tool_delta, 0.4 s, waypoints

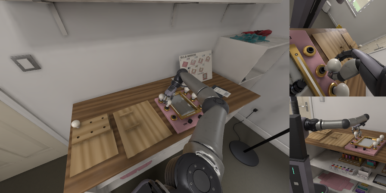R 166 488 474, -1 100 -1, -80 -1 -60, 39, tips 12 14 104, 21 66 105, 6 66 105, -8 36 47. Base. Head -40 43. Camera 600, 0 68 73, 100 0 0

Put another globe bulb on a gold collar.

R500497506501500499486t501516497i499492499m500492498r500499501 B500500500
